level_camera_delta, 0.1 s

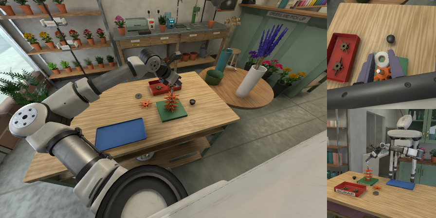R 73 335 488, 55 71 45, 64 0 -77, 27. Base. Camera 563, 0 75 66, 100 0 0

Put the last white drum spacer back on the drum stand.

R479502501500500500473
